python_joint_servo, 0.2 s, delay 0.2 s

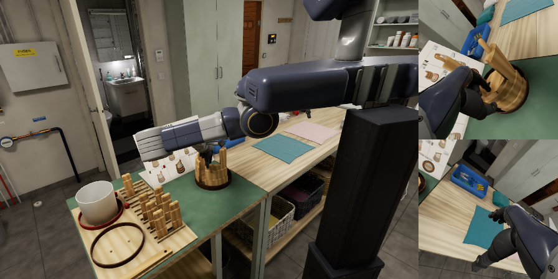R joints 54 66 -65 109 57 -86 23, 500 -199 1232, 0 0 -100, 95 30 0, 96, tips 15 -12 123, 21 106 124, 4 106 125, -13 107 122, -28 104 102. L joints 78 75 -116 99 66 -29 5, 464 281 1033, 3 -2 -100, -90 44 -3, 14, tips 15 -27 124, 15 -68 126, 6 -44 71, -10 -41 64, -22 -40 58. Torso joints 793. Base. Camera -480 456 1645, 88 -17 -45, -21 -98 -4
right.servo_j([0.948, 1.154, -1.127, 1.900, 0.990, -1.508, 0.402])
right.gripper.move(0.096)
right.move_thumb(0.015, -0.012, 0.123)
right.move_index(0.021, 0.106, 0.124)
right.move_middle(0.004, 0.106, 0.125)
right.move_ring(-0.013, 0.107, 0.122)
right.move_little(-0.028, 0.104, 0.102)
left.servo_j([1.360, 1.309, -2.027, 1.733, 1.155, -0.504, 0.092])
left.gripper.move(0.014)
left.move_thumb(0.015, -0.027, 0.124)
left.move_index(0.015, -0.068, 0.126)
left.move_middle(0.006, -0.044, 0.071)
left.move_ring(-0.010, -0.041, 0.064)
left.move_little(-0.022, -0.040, 0.058)
torso.move(0.793)
base.move(0.000, 0.000, 0.000)

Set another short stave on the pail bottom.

right.servo_j([0.945, 1.159, -1.123, 1.899, 0.993, -1.512, 0.404])
left.servo_j([1.448, 1.427, -1.960, 1.735, 1.302, -0.547, 0.074])
left.move_index(0.016, -0.067, 0.125)
left.move_middle(0.006, -0.044, 0.074)
left.move_ring(-0.010, -0.040, 0.066)
torso.move(0.792)
